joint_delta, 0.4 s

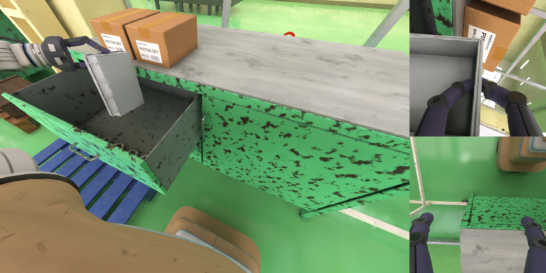R joints 164 0 135 54 -46 115 5, 355 -463 266, 0 0 -100, 0 100 0, 126, tips 0 -74 146, 0 74 147. L joints 138 105 -107 83 -47 46 -96, 444 553 88, 83 -54 -16, 33 22 92, 0, tips 0 5 146, 0 -9 146. Torso joints 242. Camera 130 34 282, 55 26 -79, 43 -90 0

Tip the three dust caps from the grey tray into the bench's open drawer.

R500500498497503502501500 L595518370448603517670500t500481489i500537474 T499
